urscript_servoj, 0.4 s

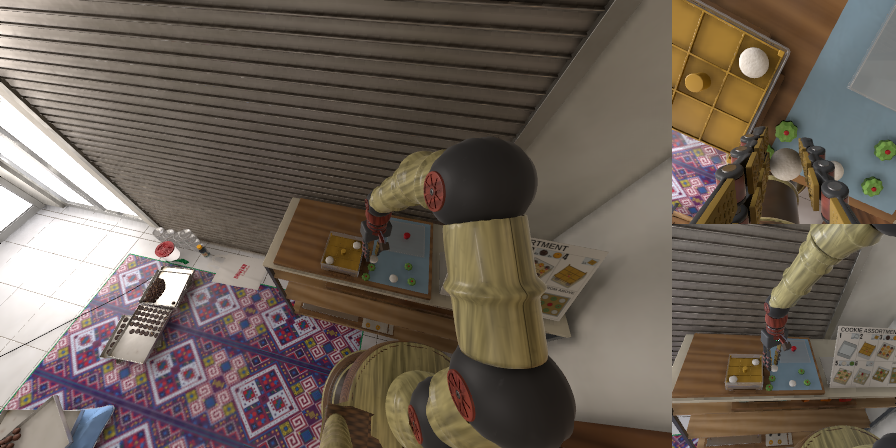R joints -17 12 36 101 -2 35 -5, 478 122 127, -5 -3 -100, 40 -91 1, 29. Torso joints 301. Base. Camera 35 183 945, 56 9 -83, 15 -99 -1
servoj([-0.2988, 0.2020, 0.6288, 1.7670, -0.0434, 0.6067, -0.0798])
rq_move(200)
set_torso([0.301])
set_base([0.000, 0.000, 0.0000])

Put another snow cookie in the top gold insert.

servoj([-0.4397, 0.2555, 0.6233, 1.7179, -0.0151, 0.6254, -0.0387])
rq_move(205)
